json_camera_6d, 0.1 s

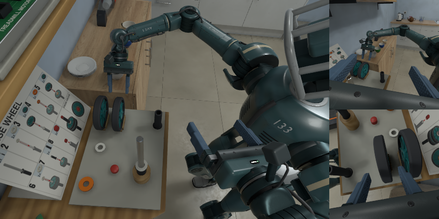R -191 -81 850, -8 94 34, -100 -8 -4, 57. L 110 38 428, -31 -63 71, 92 -2 39, 110. Base. Camera 1625, 7 -59 -80
{"right": {"position": [-0.191, -0.081, 0.850], "rotation": [0.008, 0.337, -0.941, -0.996, -0.077, -0.036], "gripper": 0.057}, "left": {"position": [0.110, 0.038, 0.428], "rotation": [0.231, -0.774, -0.589, 0.921, -0.021, 0.389], "gripper": 0.110}, "base": [0.000, 0.000, 0.000]}

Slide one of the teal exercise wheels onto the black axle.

{"right": {"position": [-0.192, -0.060, 0.857], "rotation": [0.007, 0.338, -0.941, -0.997, -0.076, -0.035], "gripper": 0.057}, "left": {"position": [0.110, 0.039, 0.428], "rotation": [0.231, -0.774, -0.590, 0.921, -0.021, 0.389], "gripper": 0.110}, "base": [0.000, 0.000, 0.000]}
